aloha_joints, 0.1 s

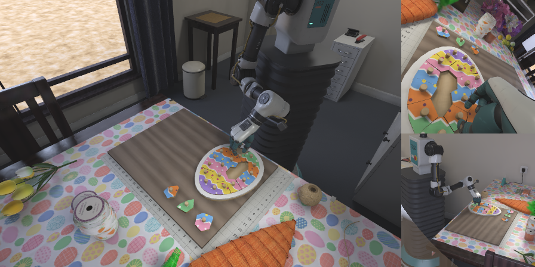R joints -10 11 111 -27 -94 81, 312 -384 65, 1 -1 -100, 15 -99 1, 11, tips 15 28 124, 15 65 126, 6 44 73, -10 40 66, -22 39 59. Torso joints 395. Base. Camera 863 -705 723, -71 21 -67, 27 96 0
[-0.181, 0.190, 1.931, -0.473, -1.646, 1.412, 0.12, 0.015, 0.028, 0.124, 0.015, 0.065, 0.126, 0.006, 0.044, 0.073, -0.010, 0.040, 0.066, -0.022, 0.039, 0.059, 0.395, 0.000, 0.000, 0.000]

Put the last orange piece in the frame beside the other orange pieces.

[-0.180, 0.375, 1.954, -0.288, -1.664, 1.423, 0.13, 0.015, 0.028, 0.125, 0.016, 0.065, 0.126, 0.006, 0.044, 0.074, -0.010, 0.040, 0.066, -0.022, 0.039, 0.059, 0.395, 0.000, 0.000, 0.000]
